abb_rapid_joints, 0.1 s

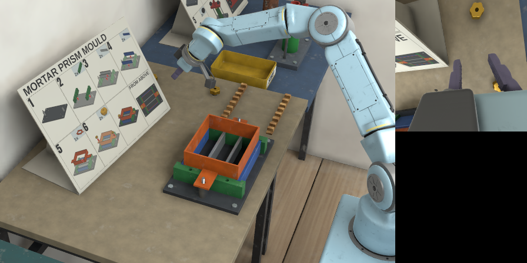R joints 50 54 52 78 -64 41 7, 726 -247 893, 56 -5 -83, -9 -100 0, 46. Torso joints 414. Camera 102 1130 1893, 29 -72 -63, -92 -39 2
MoveAbsJ [49.6,54.1,51.6,77.6,-64.2,41.0,7.3], vmax, fine, tool0;
g_MoveTo 45.9;
Set_torso [413.6];

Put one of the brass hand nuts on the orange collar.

MoveAbsJ [49.7,63.3,57.8,65.0,-62.6,46.0,-12.9], vmax, fine, tool0;
g_MoveTo 49.9;
